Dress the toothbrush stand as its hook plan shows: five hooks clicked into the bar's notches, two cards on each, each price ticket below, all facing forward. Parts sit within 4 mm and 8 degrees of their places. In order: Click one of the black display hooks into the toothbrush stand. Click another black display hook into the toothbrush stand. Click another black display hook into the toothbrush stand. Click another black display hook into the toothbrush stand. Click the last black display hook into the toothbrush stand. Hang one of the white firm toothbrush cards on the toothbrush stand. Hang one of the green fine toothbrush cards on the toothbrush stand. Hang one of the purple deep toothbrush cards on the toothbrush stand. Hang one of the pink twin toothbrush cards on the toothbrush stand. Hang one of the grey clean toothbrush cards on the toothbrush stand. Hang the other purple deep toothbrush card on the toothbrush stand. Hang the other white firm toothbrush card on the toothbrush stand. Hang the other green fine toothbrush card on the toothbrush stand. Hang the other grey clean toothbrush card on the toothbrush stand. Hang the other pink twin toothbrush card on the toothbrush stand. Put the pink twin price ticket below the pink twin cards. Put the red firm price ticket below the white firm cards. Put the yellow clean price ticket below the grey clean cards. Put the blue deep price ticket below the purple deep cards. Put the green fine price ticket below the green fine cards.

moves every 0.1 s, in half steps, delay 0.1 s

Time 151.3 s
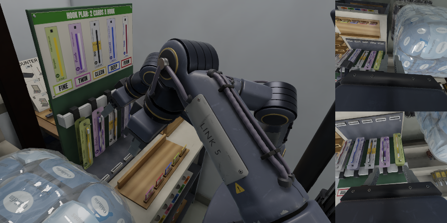C532 R463590392442575532450498413068e574559362 L488579333465592520450500414017e544561262

R574434562
R566452581500502498500
R555472596
R546486605500500498500
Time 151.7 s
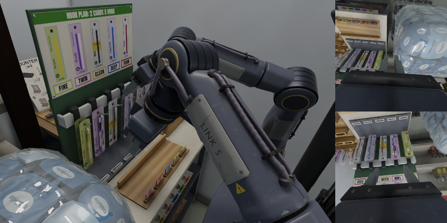C532 R478577404442575532450498414068e586552369 L488579333465592520450500414017e544561261

R539494612e517484550
R537498614502500498500
R533500612
R533502612
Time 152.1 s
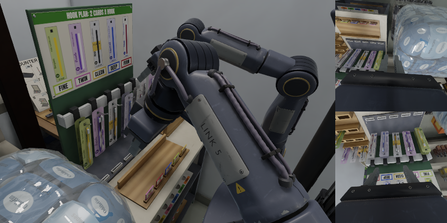C532 R486575426443576532450499413068e590548380 L488579333465592520450500414017e544561261

R533504614
R527508611500500498500
R519518610
R507532609
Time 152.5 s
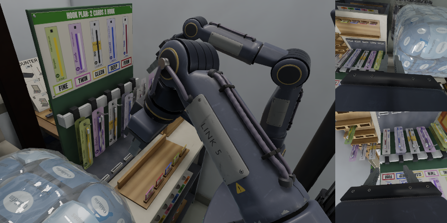C532 R492576450443576532450500413068e591547393 L488579333465592520450500414017e544561261

R494544604
R480554597e440516540
R471562588
R464570581500500500500
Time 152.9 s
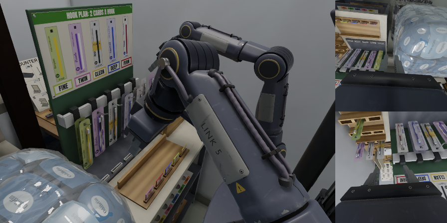C532 R490585472444576532450500413068e583549403 L488579333465592520450500414017e544561261

R462574581
R460574578
R460574578
R459572570
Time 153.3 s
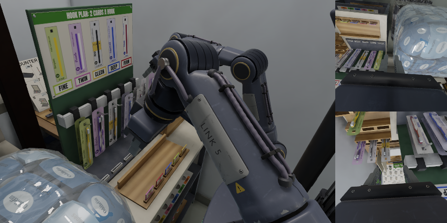C532 R482600489445577532450500413068e569555413 L488579333465592520450500414017e544561261

R456574562
R457562544
R465548527
R481526510
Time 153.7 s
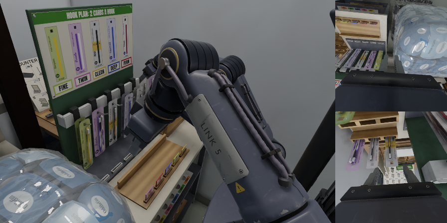C532 R473615502445577532450500413068e557566424 L488579333465592520450500414017e544561261

R492510501
R498500500
hold
hold
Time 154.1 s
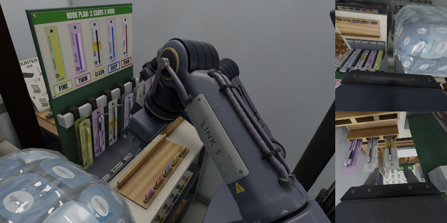C532 R471618504444577532450500413068e555568426 L488579333465592520450500414017e544561261

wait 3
R500500498
hold
hold
R502498498
hold
R500500500500500500492
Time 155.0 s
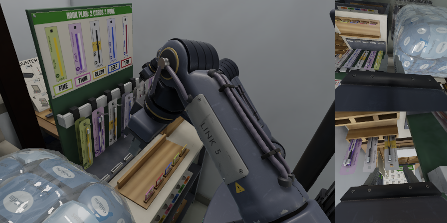C532 R470619503444577532450500413068e555568426 L488579333465592520450500414017e544561261

R493510505
R485524509
R479536512
R475540514
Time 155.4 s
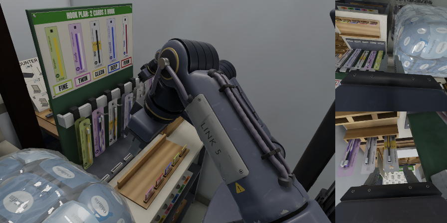C532 R468622504444577532450500413061e553570427 L488579333465592520450500414017e544561261

R477536514500500500500
R483528510
R489516505500500500500
hold
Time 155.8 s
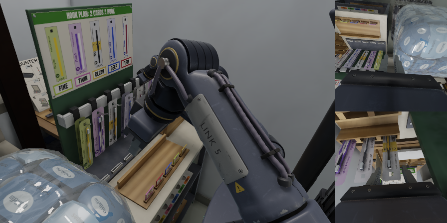C532 R463629507445577532450500413060e548576430 L488579333465592520450500414017e544561261

hold
hold
R502498498500500500482
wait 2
R502498500
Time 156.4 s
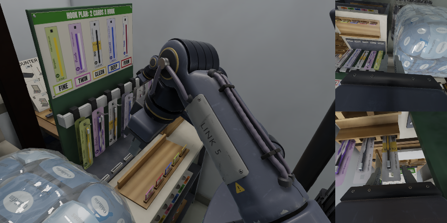C532 R463630507445577532450500413058e548577430 L488579333465592520450500414017e544561261

hold
hold
R502488498
R502470498
R502444500500500500504e498500498
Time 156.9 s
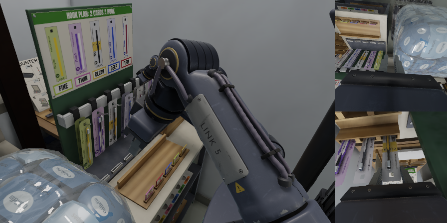C532 R463629507445577532450500413049e548577430 L488579333465592520450500414017e544561261

R502418500e498504502
R507402495
R519398490
R538418480
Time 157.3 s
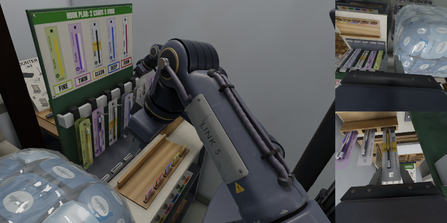C532 R463614507445577532450500413049e548577431 L488579333465592520450500414017e544561261

R564450464
R581482452
R592494445
R598496443
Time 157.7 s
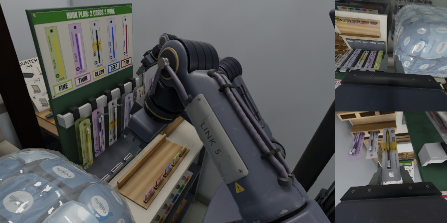C532 R474603500445577532450500413049e559564423 L488579333465592520450500414017e544561261

R600496440e598440445
R597498437e599452450
R585498428
R558502421
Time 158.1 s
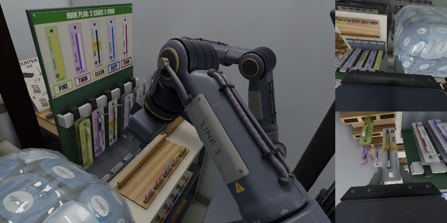C532 R494602488444577532450500413049e580551412 L488579333465592520450500414017e544561261

R509506412
R467510404
R447510402
R443510402e466504438
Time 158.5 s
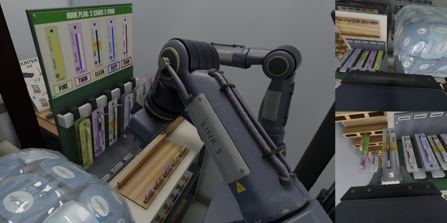C532 R498604470445577532450500413049e591547403 L488579333465592520450500414017e544561261

R445508406
R445508404
R443510402
R443510402
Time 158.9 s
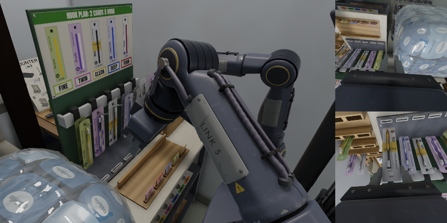C532 R487606450445577532450500414049e584548391 L488579333465592520450500414017e544561261

R445510406498500498500
R445510408
R442510418e455528447
R444510436
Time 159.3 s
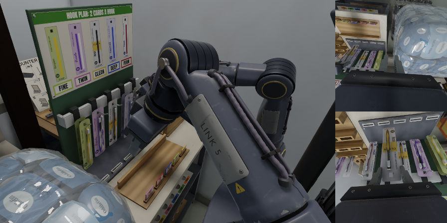C532 R475608430446578532450500414049e577552379 L488579333465592520450500414017e544561261

R454508473
R469506505
R485502513
L504498500
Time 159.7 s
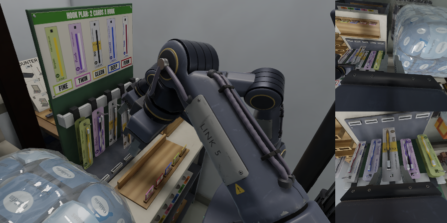C532 R464611423446578532450500414049e568557374 L488579333465592520450500414017e544561261

hold
hold
hold
hold
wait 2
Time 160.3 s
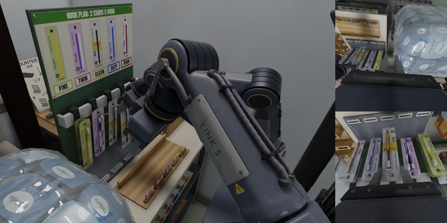C532 R464611423446578531450500413049e567557375 L488579333465592520450500414017e544561261

R504498502
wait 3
R497502508
R489506513502500502500
R483508514
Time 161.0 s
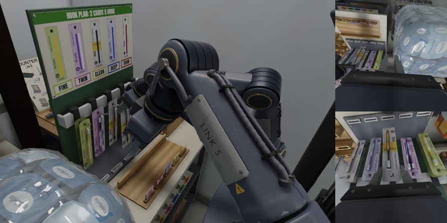C532 R463611424446578531450500414049e567557375 L488579333465592520450500414017e544561261

R481508512500500504500
R481510514500500504500
R479510514500500504500
R479508514501500506500
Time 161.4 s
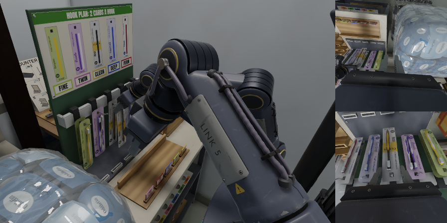C532 R459613427445577532450499414049e563559377 L488579333465592520450500414017e544561261

R479504512501500508500
R489502507
R498498502
hold
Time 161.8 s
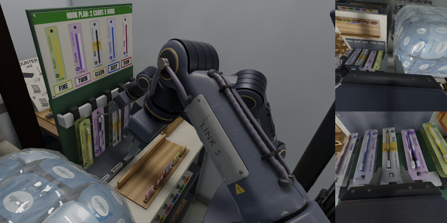C532 R454615429442575532450498414049e560560378 L488579333465592520450500414017e544561261

hold
R504498502500500500515
R502498502500500500512
hold
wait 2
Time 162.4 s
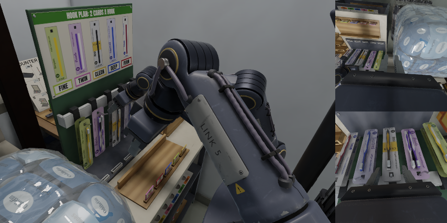C532 R454614429442575532450498414063e560561379 L488579333465592520450500414017e544561261

hold
R513494495
R525488486
R546474484500500500511
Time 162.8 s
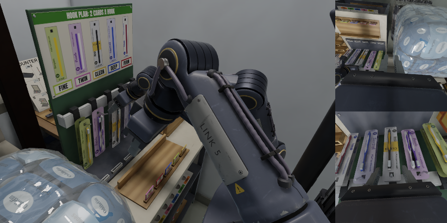C532 R456614429442575532450498414061e560560378 L488579333465592520450500414017e544561261

R561460490
R564452520
R550454561
R537460596e515484554
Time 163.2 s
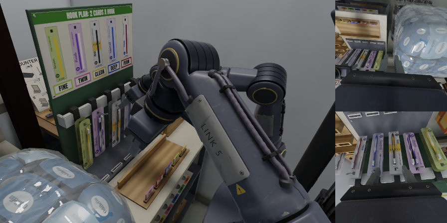C532 R467606430442574532450498413067e571555378 L488579333465592520450500414017e544561261

R532466608500500498500e504490559
R531474610e502492564
R533484612500500498500e499494566
R533496610e498500564
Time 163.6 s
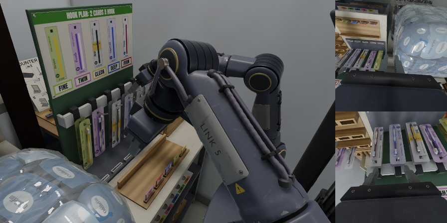C532 R473600452442575532450499413072e573552390 L488579333465592520450500414017e544561261

R533498614e496504566
R533500610
R531500610500500498500
R533500612
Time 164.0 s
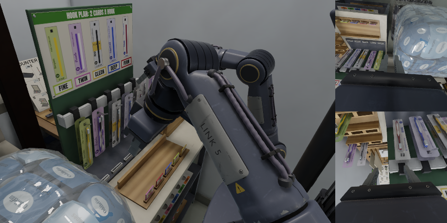C532 R479600475443576532450499413072e572552404 L488579333465592520450500414017e544561261

R531502610
R533502610502500500500
R533504612
R533510612
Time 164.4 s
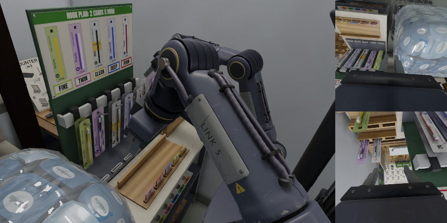C532 R485601498444576532450500413072e569556418 L488579333465592520450500414017e544561261

R532518608500500498500e475544572
R532528606e475552574
R528538601
R521548595
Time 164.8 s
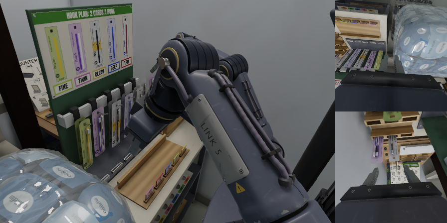C532 R491605521445577532450501413072e565565433 L488579333465592520450500414017e544561261

R504556581
R488554559502500500500
R481542532
R484526515
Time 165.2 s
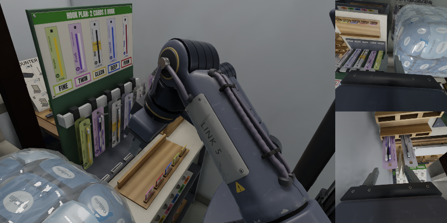C532 R491617536445577532450501413072e561579448 L488579333465592520450500414017e544561261

R492508503
R498500500
hold
hold
hold
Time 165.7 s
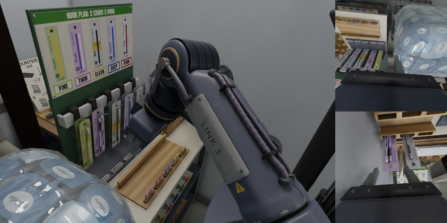C532 R489619537445577533450501413072e560583450 L488579333465592520450500414017e544561261

hold
hold
R500498496
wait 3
R494508503500500500496
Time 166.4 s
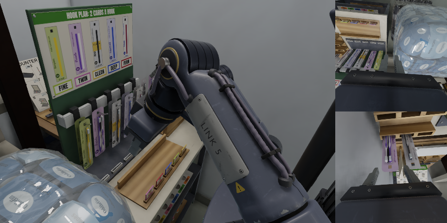C532 R489619537445577533450501413072e560582450 L488579333465592520450500414017e544561261

R485520509
R477534512
R477534514500500500506
R479532512500500500514
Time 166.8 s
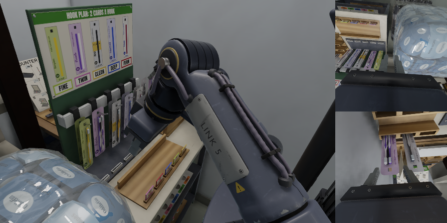C532 R485624539445577533450501413068e558587452 L488579333465592520450500414017e544561261

R485526511
R491512505
R498504502500500502494
hold
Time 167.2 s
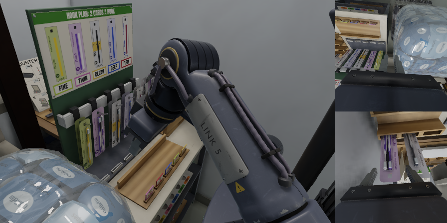C532 R482629541445577533450501413083e556595456 L488579333465592520450500414017e544561261

hold
hold
hold
R502498498500500500481
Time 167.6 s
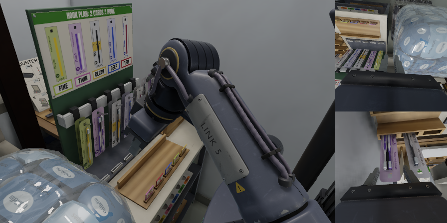C532 R482629541445577532450501413069e556595456 L488579333465592520450500414017e544561261

hold
hold
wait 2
R502490498
R502474498
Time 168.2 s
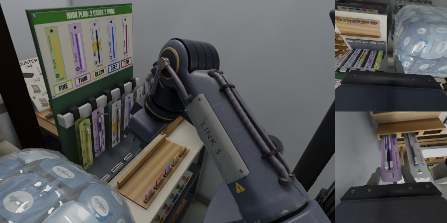C532 R482629541445577532450501413057e556596457 L488579333465592520450500414017e544561261

R502454496
R504460496
R504478496
R502494496500500500500
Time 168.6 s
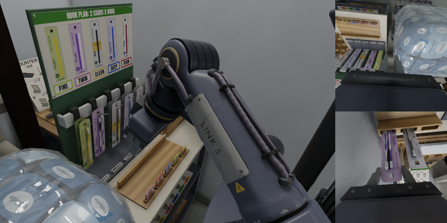C532 R482622541445577533450501413057e557601460 L488579333465592520450500414017e544561261

hold
hold
R502498498
R502494498e499492494 L502494498
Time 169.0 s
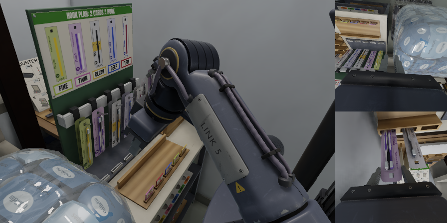C532 R482622541445577533450501413057e557602461 L488579333465592520450500414017e544561261

R502480498e498478496 L502482498e500482500
R502462498e500462498 L502466498e500466500
R502450498e502458502 L502452498e500454502
R502444498e502456502 L502444498e500450504
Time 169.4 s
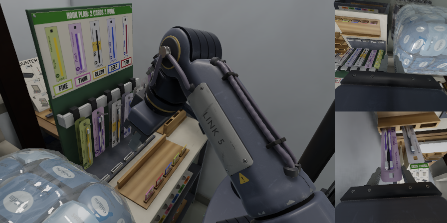C532 R482616541445577533450501413057e557597460 L488574333465592520450500414017e544558261

R502442498e500454500 L500442498e500450504
R502446498e500454500 L500448498e500452502
R500460498e498454498 L502462498e502456498
R500480500e496470498 L502480500e502474498
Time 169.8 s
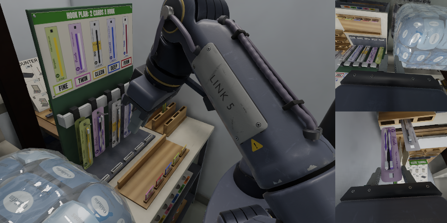C532 R483605540445577533450501413057e558587460 L488563333465592520450500414017e544547262

Re498490496
hold
L502498498
hold
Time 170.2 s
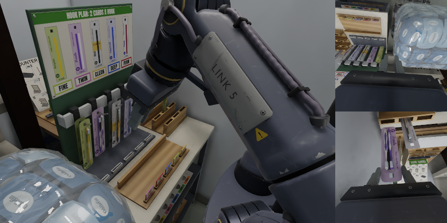C532 R482604541445577533450501413057e557583460 L488562333465592520450500414017e544544261

R504496496
R509494495
R517496488e499422454
R526498480e502404442
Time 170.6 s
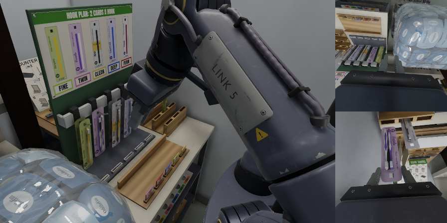C532 R483604541445577533450501413057e557582460 L488561333465592520450500414017e544544261

R518500458e506412438
R508498437e503416428
R485498410
R466496398
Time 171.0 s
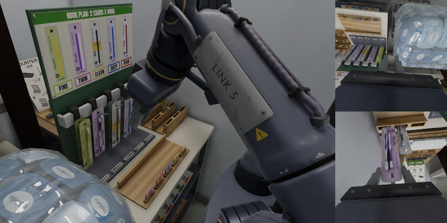C532 R486604531444576533450501413057e558563447 L488561333465592520450500414017e544544261

R452498397
R448498398
R454500395
R468500394
